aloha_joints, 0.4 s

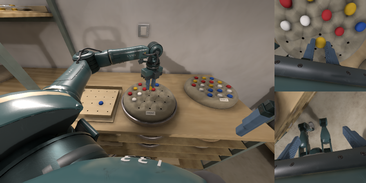R joints 119 44 -87 122 -60 98 -99, 323 -141 272, 0 0 -100, 0 -100 0, 110. L joints 91 48 -84 92 -89 97 -68, 499 250 141, -1 0 -100, 92 -39 -1, 26. Torso joints 356. Base. Head 36 40. Camera 98 51 473, 62 45 -64, 59 -80 0
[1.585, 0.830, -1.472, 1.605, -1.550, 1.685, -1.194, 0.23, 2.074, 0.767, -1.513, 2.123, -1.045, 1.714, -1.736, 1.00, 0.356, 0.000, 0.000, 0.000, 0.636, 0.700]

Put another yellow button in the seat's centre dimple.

[1.547, 0.840, -1.484, 1.626, -1.575, 1.646, -1.186, 0.00, 2.074, 0.767, -1.513, 2.123, -1.045, 1.714, -1.736, 1.00, 0.356, 0.000, 0.000, 0.000, 0.636, 0.700]
